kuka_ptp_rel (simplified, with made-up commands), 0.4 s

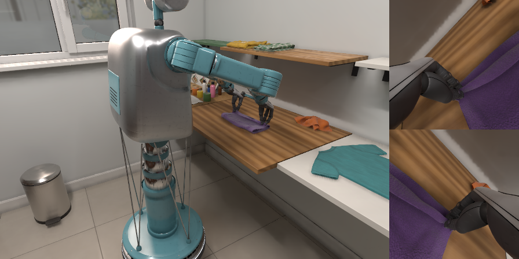R joints 76 26 -96 83 40 -60 73, 576 -119 820, -7 0 -100, 100 0 -7, 0, tips 16 37 125, 22 50 126, 5 50 125. L joints 76 26 -94 83 39 -61 73, 573 116 821, -7 0 -100, -100 0 7, 0, tips 16 -37 125, 22 -52 126, 7 -50 125. Torso joints 313. Base. Camera -333 -988 1328, 44 80 -41, 87 -49 -2

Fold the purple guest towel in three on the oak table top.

R: PTP_REL {A1 -0.63, A2 0.29, A3 -0.08, A4 0.75, A5 -3.86, A6 0.59, A7 2.24}
R: SET_thumb({thumb_x -4.2, thumb_y -34.6, thumb_z 18.6})
R: SET_index({index_x 3.4, index_y 29.9, index_z 14.1})
R: SET_middle({middle_x -0.9, middle_y 21.9, middle_z 6.6})
L: PTP_REL {A1 -0.77, A2 0.36, A3 -0.16, A4 1.08, A5 -4.61, A6 0.56, A7 2.79}
L: SET_thumb({thumb_x -3.9, thumb_y 34.6, thumb_z 18.1})
L: SET_index({index_x 2.5, index_y -29.4, index_z 12.3})
L: SET_middle({middle_x -1.0, middle_y -19.9, middle_z 6.2})
